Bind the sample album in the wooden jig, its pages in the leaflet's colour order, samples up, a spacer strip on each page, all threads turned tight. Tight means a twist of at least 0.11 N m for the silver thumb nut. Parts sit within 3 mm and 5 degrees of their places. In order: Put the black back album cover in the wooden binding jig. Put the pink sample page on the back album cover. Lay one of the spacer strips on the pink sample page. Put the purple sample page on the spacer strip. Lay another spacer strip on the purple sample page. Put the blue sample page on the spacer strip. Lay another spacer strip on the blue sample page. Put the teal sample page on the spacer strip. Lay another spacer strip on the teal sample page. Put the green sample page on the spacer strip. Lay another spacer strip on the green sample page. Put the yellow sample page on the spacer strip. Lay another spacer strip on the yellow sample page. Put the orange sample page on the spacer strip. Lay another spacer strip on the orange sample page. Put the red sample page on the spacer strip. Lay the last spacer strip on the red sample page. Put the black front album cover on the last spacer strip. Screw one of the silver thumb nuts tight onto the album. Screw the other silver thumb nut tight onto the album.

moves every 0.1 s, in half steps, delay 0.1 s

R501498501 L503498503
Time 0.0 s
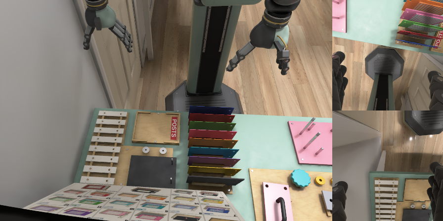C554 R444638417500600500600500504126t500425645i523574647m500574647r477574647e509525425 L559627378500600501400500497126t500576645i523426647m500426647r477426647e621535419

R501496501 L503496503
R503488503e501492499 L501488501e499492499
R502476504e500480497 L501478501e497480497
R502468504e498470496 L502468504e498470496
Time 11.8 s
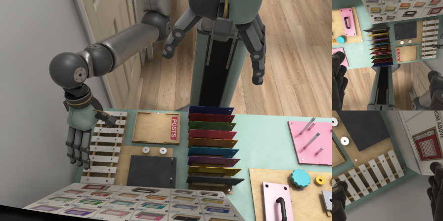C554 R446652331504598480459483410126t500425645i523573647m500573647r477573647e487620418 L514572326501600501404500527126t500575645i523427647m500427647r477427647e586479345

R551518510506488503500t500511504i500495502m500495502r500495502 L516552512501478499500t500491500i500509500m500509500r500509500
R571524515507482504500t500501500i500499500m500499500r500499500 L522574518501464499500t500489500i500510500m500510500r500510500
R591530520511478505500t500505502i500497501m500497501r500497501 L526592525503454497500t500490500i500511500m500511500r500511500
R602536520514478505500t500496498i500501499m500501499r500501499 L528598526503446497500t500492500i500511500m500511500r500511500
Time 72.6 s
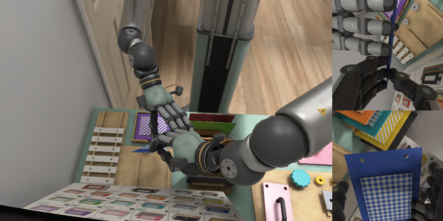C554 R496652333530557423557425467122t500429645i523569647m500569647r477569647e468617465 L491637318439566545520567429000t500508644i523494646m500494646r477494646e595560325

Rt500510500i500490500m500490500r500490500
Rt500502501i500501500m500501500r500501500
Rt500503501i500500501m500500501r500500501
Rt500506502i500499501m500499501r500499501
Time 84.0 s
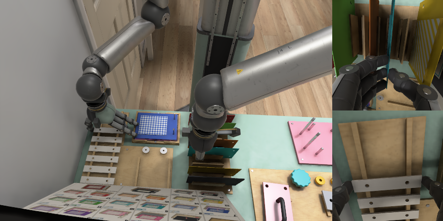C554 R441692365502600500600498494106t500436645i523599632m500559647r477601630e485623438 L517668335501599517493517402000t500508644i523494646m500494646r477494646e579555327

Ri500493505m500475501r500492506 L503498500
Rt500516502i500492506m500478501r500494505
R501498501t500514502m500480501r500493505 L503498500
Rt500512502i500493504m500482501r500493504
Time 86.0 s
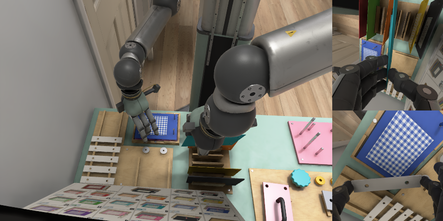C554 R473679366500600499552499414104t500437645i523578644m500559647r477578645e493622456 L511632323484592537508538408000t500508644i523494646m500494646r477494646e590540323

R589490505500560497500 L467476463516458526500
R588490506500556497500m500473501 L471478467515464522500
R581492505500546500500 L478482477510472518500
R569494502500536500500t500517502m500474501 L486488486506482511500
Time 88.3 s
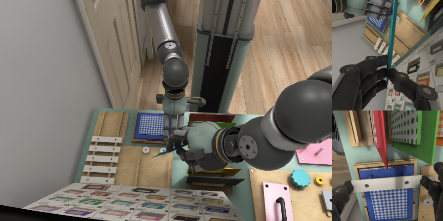C554 R500682367500600499493499400104t500437645i523578644m500559647r477578645e483621457 L502626313452579537529554421000t500508644i523494646m500494646r477494646e600548323

hold
R500500503
R500502503
R500508503500498500500
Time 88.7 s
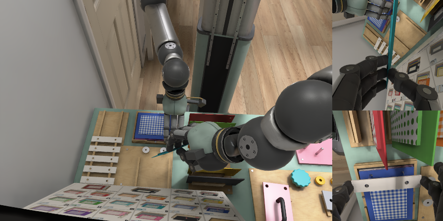C554 R500682367500600499493499400104t500437645i523578644m500559647r477578645e482621457 L502626313452579537529554421000t500508644i523494646m500494646r477494646e600548323

R500512503
R500516503
R499518501
R500518503
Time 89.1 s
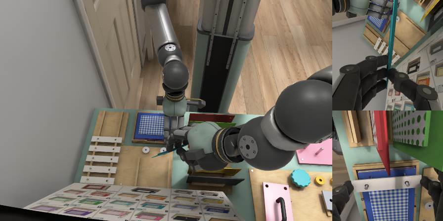C554 R500685368500600499494499400104t500437645i523578644m500559647r477578645e483622457 L502626313452579537529554421000t500508644i523494646m500494646r477494646e600548323

R501518501
R501518501 Lm500510495
hold
hold
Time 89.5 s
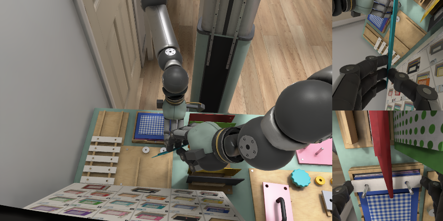C554 R500689368500600499494499400104t500437645i523578644m500559647r477578645e483622456 L502626313452579537529554421000t500508644i523494646m500494646r477494646e600548323

hold
R500500503
hold
Rt500516502m500481501
Rt500513503i500499501m500485502r500499501
Rt500503503i500497501m500496502r500498501
Rt500496502i500496501m500505502r500497501
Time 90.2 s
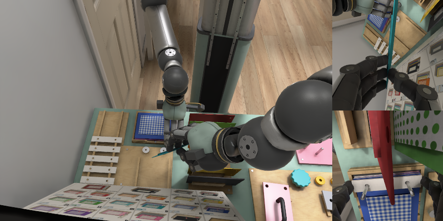C554 R500689368500600499494499400105t500437646i523578645m500560647r477577645e483622457 L502626313452579537529554421000t500508644i523494646m500494646r477494646e600548323

Rt500487499i500496501m500509500r500497501
Ri500498501m500509500
Rm500508499
Rm500507499
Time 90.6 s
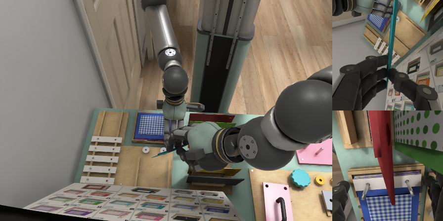C554 R500689368500600499494499400126t500426645i523574646m500570647r477575646e483622457 L502626313452579537529554421000t500508644i523494646m500494646r477494646e600548323

Rm500504499
Lt500487493m500509495
R500496500
R501484501
R500466500497498500500
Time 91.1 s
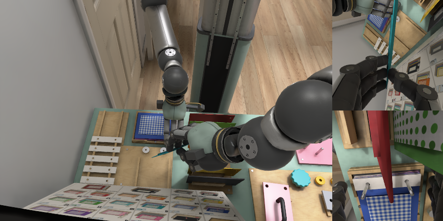C554 R500688367500600499494499400126t500424645i523574646m500574647r477575646e483622456 L502626313452579537529554421000t500508644i523494646m500494646r477494646e600548323

R498444496490492502500
R494426489480486501500
R491426478466474501500
R486436468453464503500 L499500504
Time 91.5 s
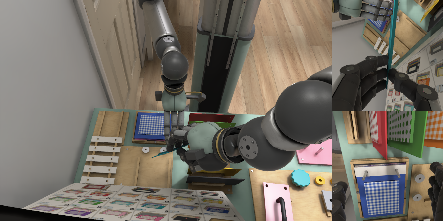C554 R499674364500599484506484401126t500424645i523574646m500574646r477575646e479620462 L502626313452579537529554421000t500508644i523494646m500494646r477494646e600548323

R485440464448460503500 L494504506502500504500
R486444462446462501500 L489510509504500507500
R485444461446462501500e548486551 L480522512507498510500
R486444462446460504500e525488535 L471534516510498512500
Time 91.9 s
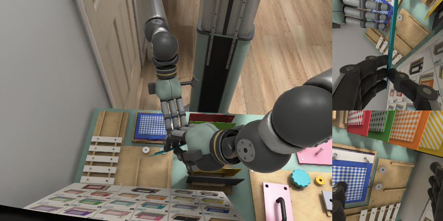C554 R496661354509585448533448421126t500424645i523574646m500574646r477575646e482616474 L499628314448576540527558423000t500508644i523494646m500494646r477494646e599552323

R486444462445460503500 L466538518513498515500
R485448461448460500500 L465536516510498515500
R488456458453464500500 L473526513507500513500
R493468458460470501500 L485516510504500507500
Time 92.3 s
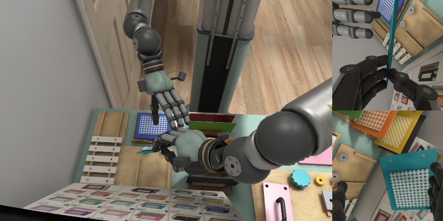C554 R493650345528560425552425459126t500424645i523574646m500574646r477575646e473614476 L492636318441567545521567428000t500508644i523494646m500494646r477494646e595560325

R502490463476482502500 L494506506
R511506471492494500500 L503500503
R512506484
hold
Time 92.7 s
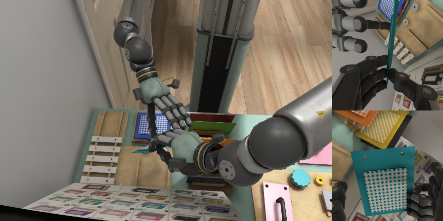C554 R495649338534552421555421472126t500424645i523574646m500574646r477575646e470616471 L491637318440566545520567429000t500508644i523494646m500494646r477494646e594561326

R500500503
hold
hold
hold
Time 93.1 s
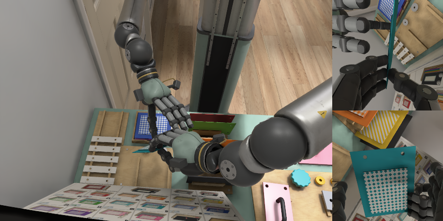C554 R494649338534552421555421472126t500424645i523574646m500574646r477575646e470616472 L491637318440566545520567429000t500508644i523494646m500494646r477494646e594561326

L501498501501500501500
hold
L503498503
hold
hold
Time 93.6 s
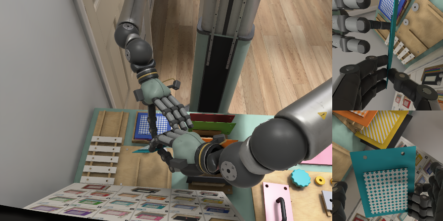C554 R494649338533552421555421471126t500424645i523574646m500574646r477575646e470616472 L491637318439565546520568429000t500508644i523494646m500494646r477494646e594562326

hold
R509512481503502503500t500504500i500496500m500496500r500496500
R516522466506504506500t500507500i500493500m500493500r500492500 L501498501
R513516474t500510500i500490500m500490500r500490500
Rt500511500i500490500m500490500r500489500
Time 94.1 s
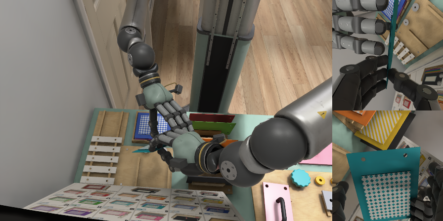C554 R496652333531555422556423469122t500429645i523568647m500569647r477569647e473618466 L491637318440565546520568429000t500508644i523494646m500494646r477494646e594562326

R503498503t500509500i500496500m500495500r500495500
Ri500496500m500496500r500495500
Rt500495500i500501500m500501500r500499500
Rt500498501i500498500m500498500r500497500
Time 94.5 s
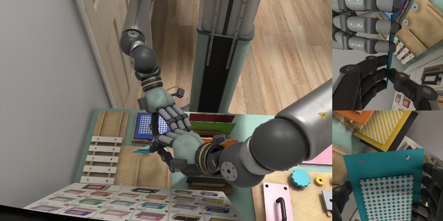C554 R497653333531555422556424468107t500437645i523562647m500562647r477561647e473618467 L491637318440565546520568429000t500508644i523494646m500494646r477494646e594562326

Rt500503502i500497501m500497501r500497501
Rt500510502i500493501m500493501r500493501
hold
Ri500494500m500494500
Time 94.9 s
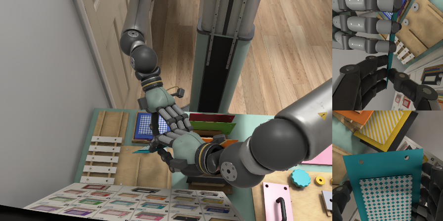C554 R497653333531555422556424468106t500436646i523559647m500559647r477559647e473618466 L491637318439565546520568429000t500508644i523494646m500494646r477494646e594562326

Rr500494501
Rt500508501 Lm500509497
Lt500490496i500506498m500507498r500506498
Lt500496498i500502499m500502499r500502499
R499500501 L500500503t500501500i500500499m500500499r500499500
Li500499500m500499500
R500500503 Lt500501500r500499500
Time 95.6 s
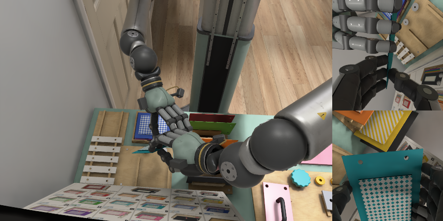C554 R496653333531555422556424468106t500435645i523559647m500559647r477559647e473618466 L491637318439565546520568429000t500509644i523493646m500493646r477493646e594562326

R500500503 L502500504i500499500m500499500r500499500
R500502503 L502502504t500503500i500497500m500497500r500497500
L500500503t500507500i500493500m500493500r500493500
R499502504 Lt500508500
